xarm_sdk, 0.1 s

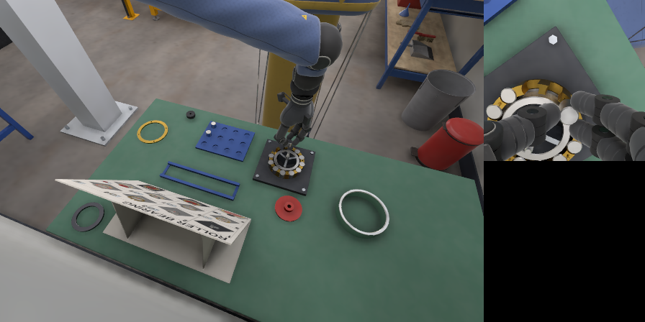R 527 -66 89, 0 -1 -100, -64 77 -1, 8, tips 0 -15 177, 15 15 178, -15 16 179. Base. Camera 1049 -172 707, -56 -7 -83, -12 99 0
arm.set_servo_cartesian([527.3, -65.7, 88.6, -179.7, -0.4, -140.5])
arm.set_gripper_position(47)
arm.move_thumb(0.0, -15.2, 176.9)
arm.move_index(15.2, 15.3, 178.2)
arm.move_middle(-15.2, 16.2, 178.5)
base.move(0.0, 0.0, 0.0)

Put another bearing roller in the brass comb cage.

arm.set_servo_cartesian([527.7, -58.0, 83.3, -179.7, 0.0, -140.0])
arm.set_gripper_position(0)
arm.move_thumb(0.0, -11.2, 174.8)
arm.move_index(15.2, 12.4, 177.3)
arm.move_middle(-15.2, 12.5, 176.8)
